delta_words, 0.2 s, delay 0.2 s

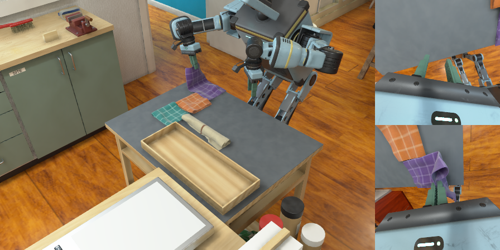R -14 933 1672, 20 95 -23, -62 31 72, 3. L 233 900 1371, 0 100 0, -17 0 99, 40. Base. Camera 1890, -4 62 79, 100 6 0

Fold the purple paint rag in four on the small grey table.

R right 29 up 3 near 33 tipaway 10 tipleft 9 open 2 L right 0
